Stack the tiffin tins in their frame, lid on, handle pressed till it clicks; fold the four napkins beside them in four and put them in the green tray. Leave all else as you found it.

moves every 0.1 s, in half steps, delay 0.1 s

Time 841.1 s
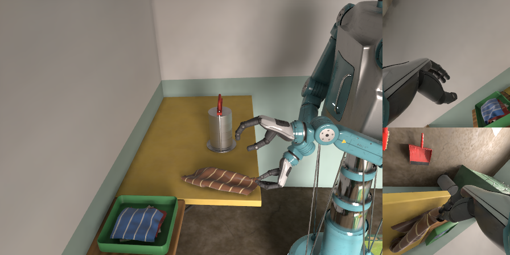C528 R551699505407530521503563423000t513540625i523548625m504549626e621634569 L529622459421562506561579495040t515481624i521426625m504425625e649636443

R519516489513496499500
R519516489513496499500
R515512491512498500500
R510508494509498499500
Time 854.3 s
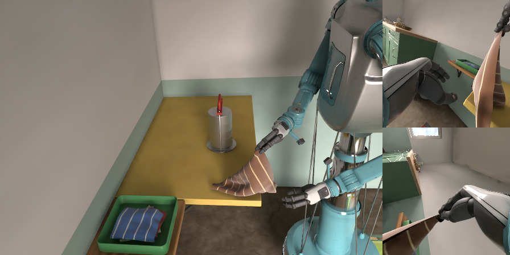C528 R548650488420551467488434426000t514541625i523548625m504549626e622631586 L571695477420544542552516584043t515482624i521424625m504424625e669629463

hold
hold
hold
R498500501
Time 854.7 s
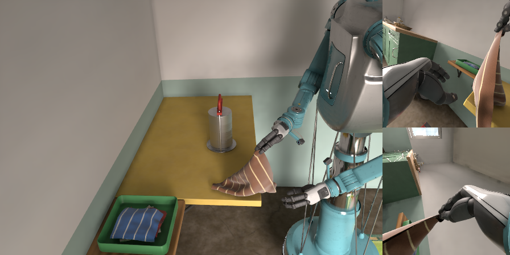C528 R547650488420551467488434426000t514541625i523548625m504549626e622631585 L571695477420544542552516584043t515482624i521424625m504424625e669629463

hold
hold
hold
hold
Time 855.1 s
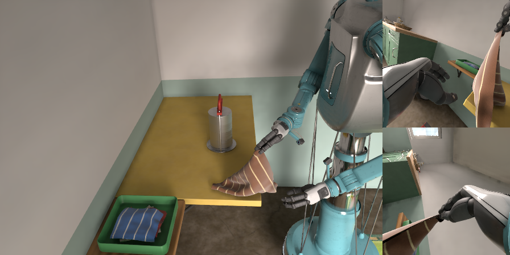C528 R547650488420551467488434426000t514541625i523548625m504549626e622631585 L571695477420544542552516584043t515482624i521424625m504424625e669629463

hold
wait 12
L506502506502492499500t500502500i500498500m500498500
L511506514506484499500t500503500i500497500
L516508523510476497500t500505500i500496500m500496500
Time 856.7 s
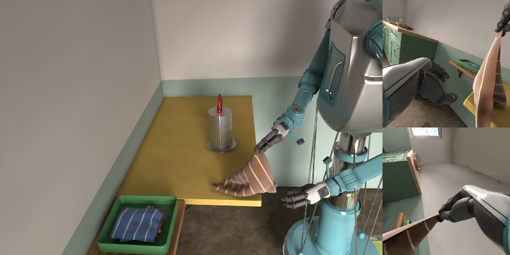C528 R547650488420551467488434426000t514541625i523548625m504549626e622631585 L572696478419544539549515586045t515483624i521423625m504423625e669629464

L518508527510472497500t500502500i500498500m500498500e509502558
L518508531511470498500t501504500i500496500m500496500e503502552
L515508529511472498500e494504541
L508506518508482498500e489506504
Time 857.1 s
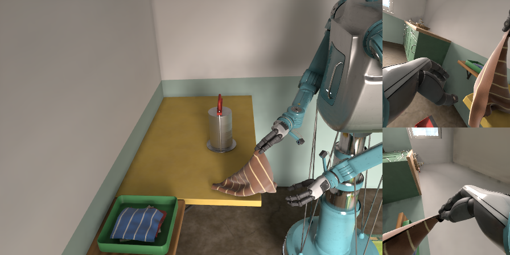C528 R547650488420551467488434426000t514541625i523548625m504549626e622631585 L575697483413542525531507595052t515487624i521419625m504419625e671630476

Le482508466
L500500500500500500500t500501500e477508446
Le472508445
Le467508448
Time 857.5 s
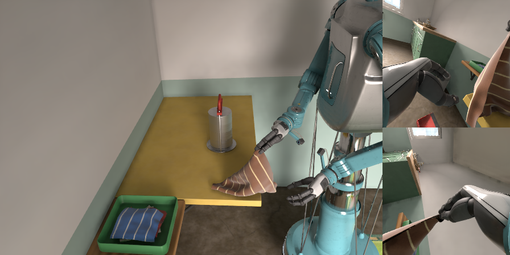C528 R547650488420551467488434426000t514541625i523548625m504549626e622631585 L576698484412542521526504597056t515489624i521418625m504418625e668631472

Le463506450
Le458506453
Le455504455
L499502503502498499500t500501500i500498500m500498500e457506470
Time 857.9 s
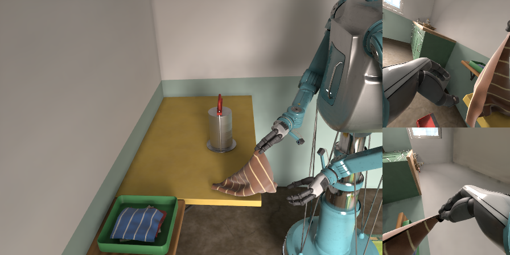C528 R547650488420551467488434426000t514541625i523548625m504549626e622631585 L576698484412542522526505597056t515489625i521418625m504418625e660633461

L505504516506486499500e476510510
L508506525508478498500e490514538
L505504520506484499500t500501500e480510521
L500502507e462506490
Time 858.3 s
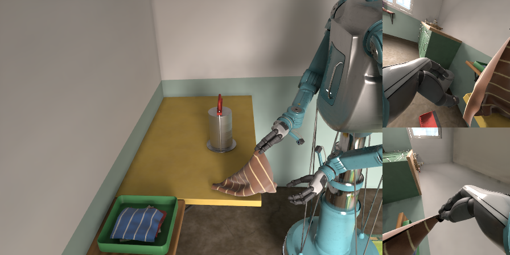C528 R547650488420551467488434426000t514541625i523548625m504549626e622631585 L577699487411543514516500599058t515490625i521416625m504416625e654634461

Le452504475
Le451502476
Le451500480
Le449500484
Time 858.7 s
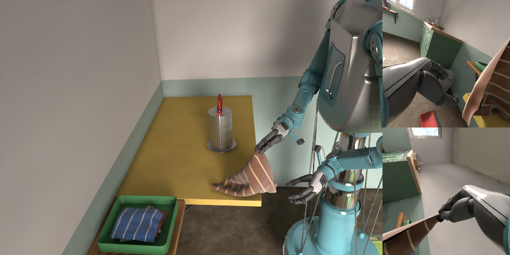C528 R547650488420551467488434426000t514541625i523548625m504549626e622631585 L577699488410542513515500599059t515490625i521416625m504416625e645635458

L500500500e449500488
L501500502500498500500e453500495
L502504515504488500500e474506522
L505506527508476498500e495514550
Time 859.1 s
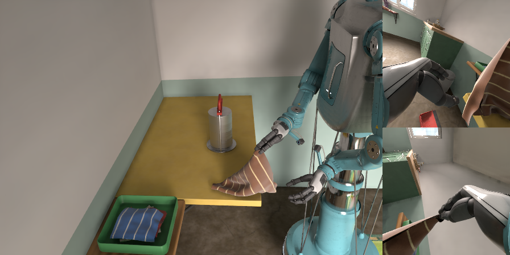C528 R547650488420551467488434426000t514541625i523548625m504549626e622631585 L577699488410542512513500599059t515490625i521416625m504416625e634635455

L505506536509472499500e502514562
L504504537509472499500
L503504536510472501500
L503504536509474499500
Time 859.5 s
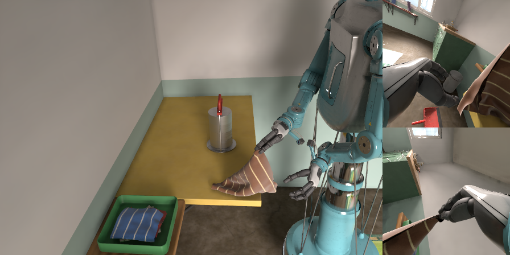C528 R547650488420551467488434426000t514541625i523548625m504549626e622631585 L578700495409542497493493599059t515490625i521416625m504416625e634638467

L501504537509476499500
L500504535507476500500
L498508532507478500500
L495510526507482500500e478496553
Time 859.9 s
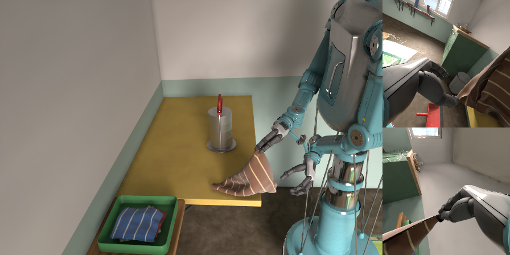C528 R547650488420551467488434426000t514541625i523548625m504549626e622631585 L579701502411542483475487596059t515490625i521416625m504416625e634639481

L489510516504490500500e473496532
L484508505e475498517
L483508499500500500500e479498508
L482508497e481498507
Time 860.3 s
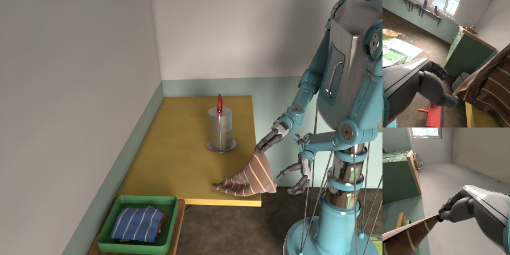C528 R547650488420551467488434426000t514541625i523548625m504549626e622631585 L576703504412542478469484594059t515490625i521416625m504416625e629638488

L480506498e482498506
L482506497e482498506
L482506497e481496507
L482506497e481496507
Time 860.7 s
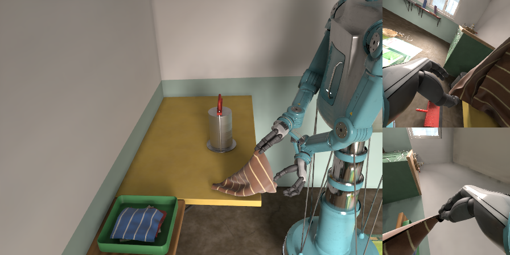C528 R547650488420551467488434426000t514541625i523548625m504549626e622631585 L572704504412542478469485594059t515490625i521416625m504416625e625637490

L482506497e485498506
L482506497
L486506496
L490504499
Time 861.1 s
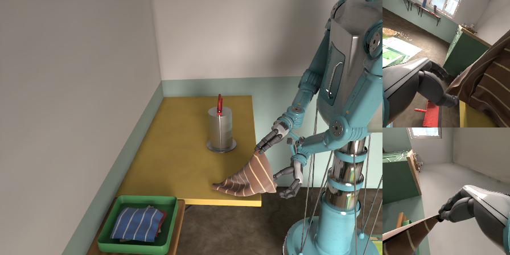C528 R547650488420551467488434426000t514541625i523548625m504549626e622631585 L568706503412542478469484594059t515490625i521416625m504416625e622636491

hold
hold
hold
L500496500t500495500i500505500m500505500
L500494500t500492500i500508500m500508500
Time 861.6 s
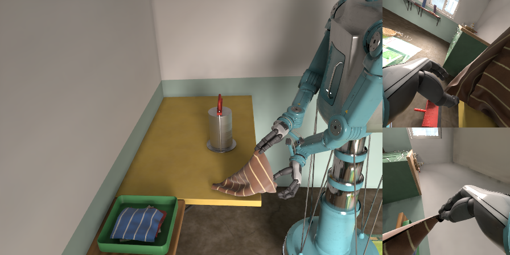C528 R547650488420551467488434426000t514541625i523548625m504549626e622631585 L567706503412542478469484594059t515490625i521416625m504416625e621636492

Lt500488500i500512500m500512500
L500498500t500498500i500501500m500501500
L500498500t500493499i500504500m500502500
Lt500498500i500503500m500503500
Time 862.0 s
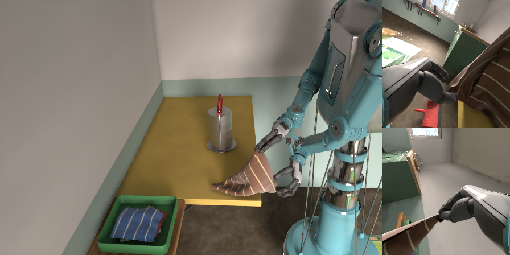C528 R547650488420551467488434426000t514541625i523548625m504549626e622631585 L567705503412542478469484594040t515481625i521426625m504425625e621636491

Lt500496500
Lt499500500i500501500m500500501
Lt500493499i500505499m500501500
Lt500499500i500502500m500502500
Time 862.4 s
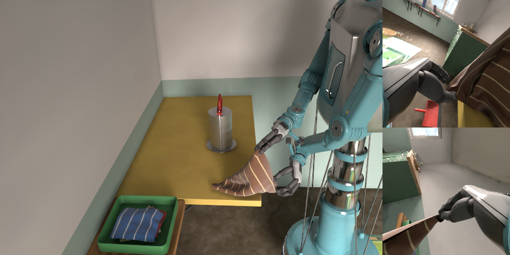C528 R547650488420551467488434426000t514541625i523548625m504549626e622631585 L567705503412542478469484594035t515478624i521428625m504427625e621636491

Lt500496500i500505500m500506500
Lt500498500
Lt500501500i500499500m500501500
Lt500495499i500503499m500501499
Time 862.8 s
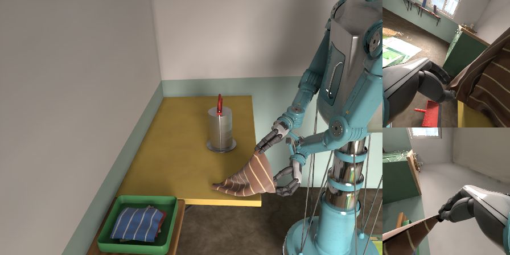C528 R547650488420551467488434426000t514541625i523548625m504549626e622631585 L567705503412542478469484594028t515475624i521432625m504431626e621636491

Lt500499500i500501500m500502500
Lt500497500i500502500m500502500
Lt501493498i500505499m500504499
Lt500500501i500501500m500502500
Lt500498500i500503500m500505500
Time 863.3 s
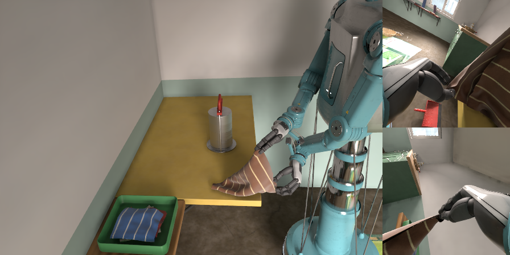C528 R547650488420551467488434426000t514541625i523548625m504549626e622631585 L567705503412542478469484594019t516469623i521436625m504434625e621636491

Lt499500501i500502501
Li500501500m500501500
Lt500492498i500504499m500501499
Lt500501500i500501500m499500500
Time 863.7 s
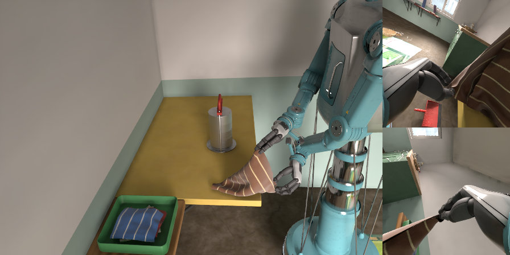C528 R547650488420551467488434426000t514541625i523548625m504549626e622631585 L567705503412542478469484594016t515469624i521438625m504438625e621636491

Lt500496499i500503499m500502499
Lt501494498i500505498m500504499
Lt501488497i500508498m501505499
Lt501490497
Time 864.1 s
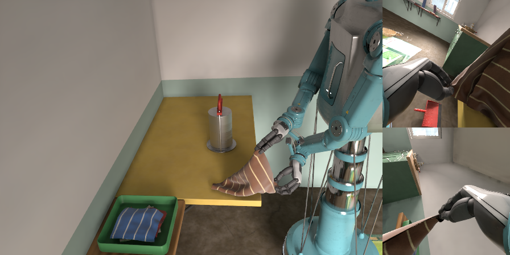C528 R547650488420551467488434426000t514541625i523548625m504549626e622631585 L567705503412542478469484594007t516463622i521442623m504440624e621636491

Lt501493498i500504499
Lt501494498i499505498m500503499
hold
hold
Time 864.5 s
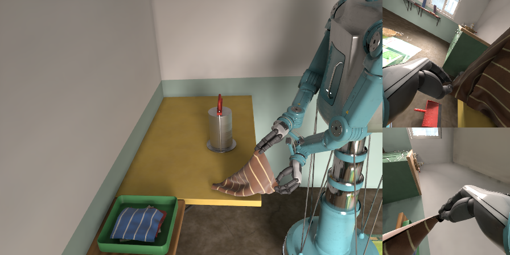C528 R547650488420551467488434426000t514541625i523548625m504549626e622631585 L567705503412542478469484594000t516459621i521444623m505443624e621636491

Lt501493498
Li500506499m500502500
hold
Li500507498
Lt501492497i500507497m500503499
Lt501491497
hold
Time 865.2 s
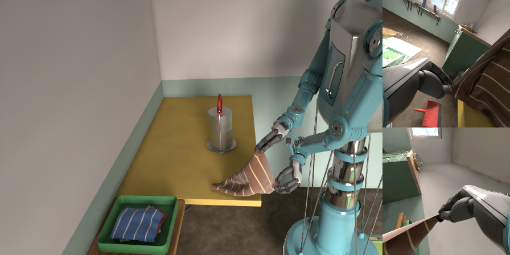C528 R547650488420551467488434426000t514541625i523548625m504549626e622631585 L567705503412542478469484594000t516459622i521445624m504445624e621636491

hold
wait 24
R504500514499502498500e497502515 L499500498497504499500
R508500530496506498500e494502534 L499500494495508499500
R512498544494508497500e492502549 L498498492492512495500
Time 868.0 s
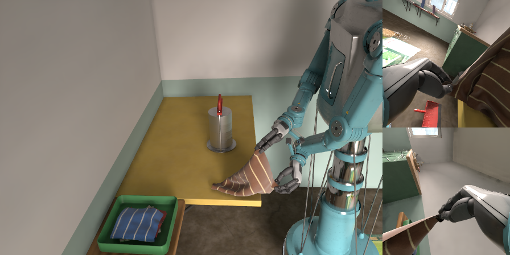C528 R548650490420551468487433427000t514541625i523548625m504549626e622631587 L567705503412542479471486595000t516459622i521444624m504445624e621636491

R516498551492510495500e501504553 L498496492490516494500e514506476
R516500555493512492500e515510549 L498494492488518495500e518506475
R516498555493512492500e525512543 L498494492488518495500e513506474
R516498555491512493500e531512540 L498494492488518495500
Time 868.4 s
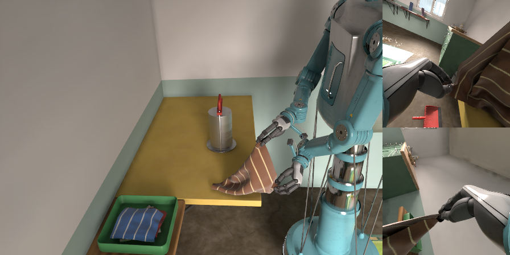C528 R551650501420553472478430432000t514541625i523548625m504549626e622632597 L567704501411544486482494598000t516459622i521444624m504445624e623637486

R514498555491514493500e532510539 L498494492488518495500
R514498555491514493500e533508536 L496490493485520495500
R514498555490514492500e532508535 L497490495484522496500
R514498555489516493500 L496488498481526495500i499508498
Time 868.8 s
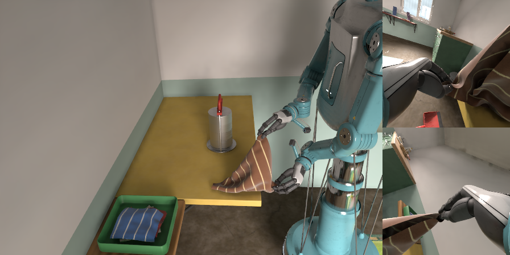C528 R554649513420555476468428439000t514541625i523548625m504548626e629634606 L566703500412547494496505600000t516459622i521444624m504446624e624638479

R512498551490516492500 L495484499479526496500
R510498548490516492500e542506517 L495482499478524494500
R509498546490518492500e540506513 L496480500478524494500t501491497i500508497m500502500
R509498543490518492500 L496476500476526495500t501490497i500508497
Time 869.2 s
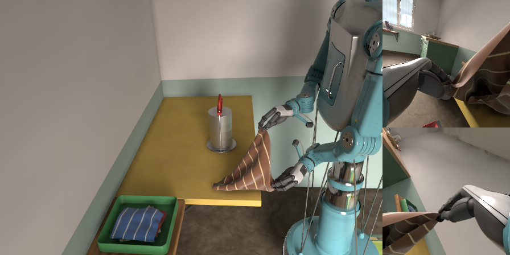C528 R557649524422559481457426449000t514541625i523548625m504548626e637635611 L565699500414550503515520597000t516459622i520445625m504446623e623637472

R507498540490516492500 L495474499476526495500
R506498538490516492500 L495474499477524497500i499509497m500502499
R507498535490516492500 L494474501477524497500t501490496m500503499e500492465
R509498534491514493500 L495472503476524498500t501489496
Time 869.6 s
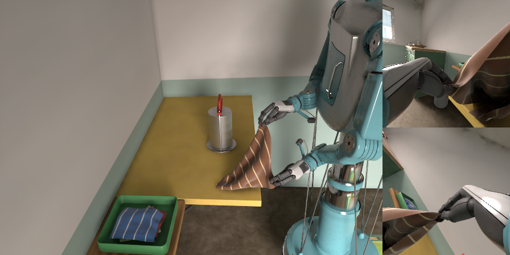C528 R559648533423563486446426460000t514542625i523548625m504548626e644636614 L564694500416554510533535588000t516459623i521445625m504447624e621636463

R506498534491512493500 L497472502477524500500i500510496
R505496532491512493500 L495472503479526501500
R505496532493512492500 L494472501479526501500
R507496531493510492500 L496472500480528502500
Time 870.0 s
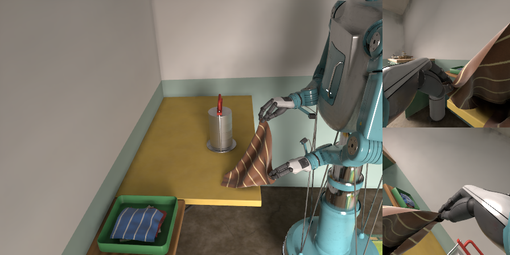C528 R560648540426566488439426470000t514542625i523549625m504548626e648636616 L563688501419557516548549573000t516459623i522445625m504448624e620633456

R506498529492510495500e511498514 L497474502480528502500
R504498526494510497500 L495476503481528504500
R503496521494508497500 L495478503482528506500
R502496520494508497500 L497480502484530505500
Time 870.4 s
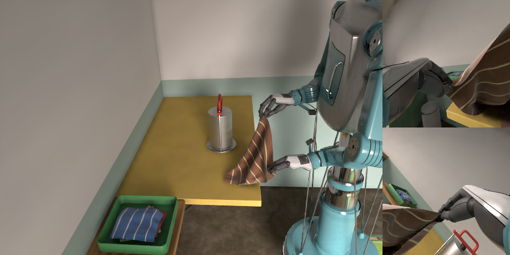C528 R562647547427568490435427478000t514542625i523549625m504548626e651636619 L562683502422558524560559554000t517459623i522445625m504448624e616629447

R504498519494508497500 L498482501484530505500
R503496517495506499500 L497480502484530505500m500502499e475470466
R503496517496506498500 L496480505484530505500
R503496517496506498500 L496480505484530505500
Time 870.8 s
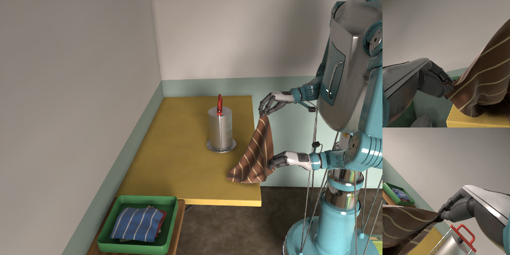C528 R562647550428569491433428485000t514542625i523549625m504548626e654635620 L562678503427559533568567531000t517459623i522445625m504448624e612624440

R503496517495506499500 L496480505484530505500
R502494520494506497500 L496476505484530505500
R503494521494506497500 L497474506486530504500
R504492523494506497500 L493468509486530504500
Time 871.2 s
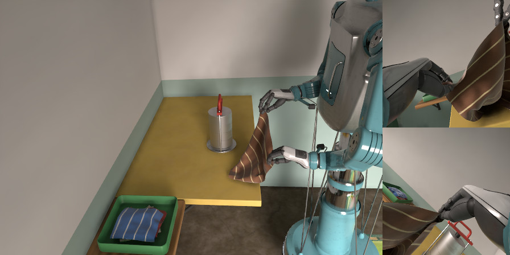C528 R563646555429570491430429491000t514542625i523549625m504548626e656635621 L561674504433561542570571508000t517459623i522445625m504448624e608617433

R504492526494506497500 L494462510483528503500
R505492532492504498500 L495454515483522503500
R505490536491502496500 L494446517487516501500e483460475
R507490535491502496500 L496446516490508499500e484466481
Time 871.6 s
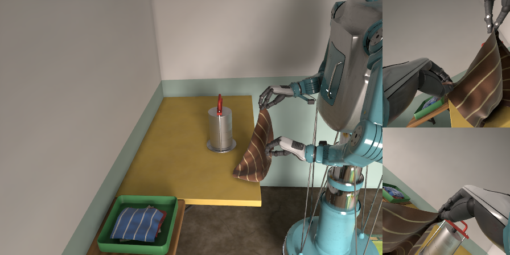C528 R564644561430571489429430497000t514542625i523549625m504548625e658633625 L561665507440565546568572487000t517459623i522445625m504448624e605608426

R505490532494502497500 L497450515495502499500
R505492525495500499500e502484531 L496452516496500498500
R504492523495498499500e499484531 L495452515496498498500
R503492524496498498500 L495452515495496499500
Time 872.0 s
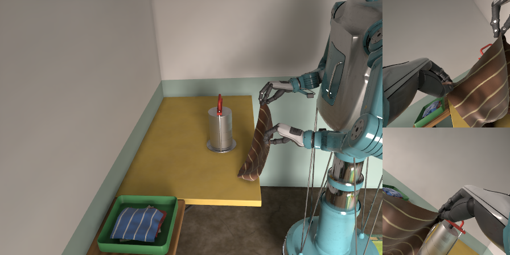C528 R566642567432572486427431501000t514542625i523549625m504548625e660630632 L560654510442568544569570482000t517459623i522445625m504448624e602602423

R503492524496500498500 L497452515494496497500
R504492523496500498500 L496452516495494496500
R504492523496498498500 L495454515496494498500
R504494519497498499500 L498462513496494498500
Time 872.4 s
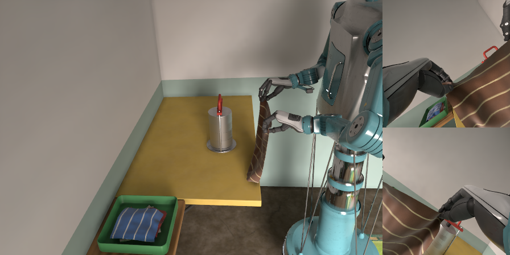C528 R566640572433573483426433502000t514542625i523549625m504548625e661627637 L559644514442572539571568482000t517459623i522445625m504448624e601600422

R503494512497500499500 L499472510
hold
L498496501
L500500500
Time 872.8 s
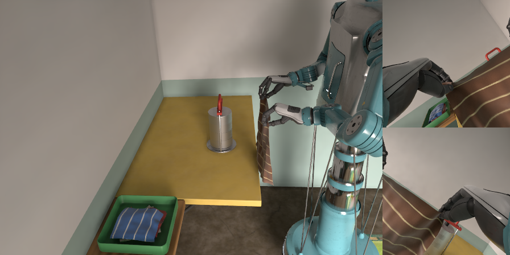C528 R567639574434573481426433503000t514542625i523549625m504548625e662625641 L559639515442573536572567482000t517459623i522445625m504448624e599600423

hold
hold
hold
hold
